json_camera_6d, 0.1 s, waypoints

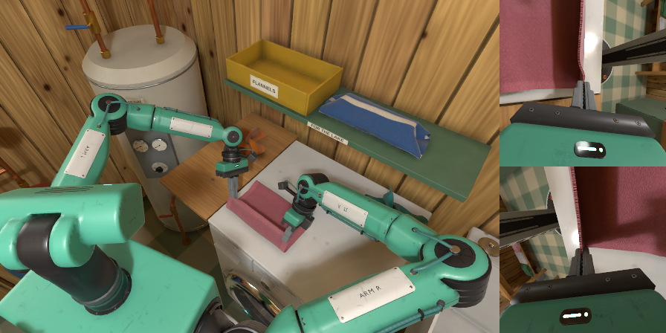R 118 226 908, -30 82 49, 59 -24 77, 3. L -58 96 1013, 2 97 26, -73 19 -66, 2. Base. Camera 899, -3 -66 -75
{"right": {"position": [0.118, 0.226, 0.908], "rotation": [-0.750, -0.517, 0.414, 0.591, -0.240, 0.770], "gripper": 0.003}, "left": {"position": [-0.058, 0.096, 1.013], "rotation": [0.684, 0.171, -0.709, -0.729, 0.193, -0.657], "gripper": 0.002}, "base": [0.000, 0.000, 0.000]}

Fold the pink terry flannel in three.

{"right": {"position": [0.129, 0.227, 0.928], "rotation": [-0.745, -0.523, 0.415, 0.519, -0.062, 0.853], "gripper": 0.000}, "left": {"position": [-0.044, 0.098, 1.037], "rotation": [0.713, 0.147, -0.685, -0.693, 0.002, -0.721], "gripper": 0.001}, "base": [0.000, 0.000, 0.001]}
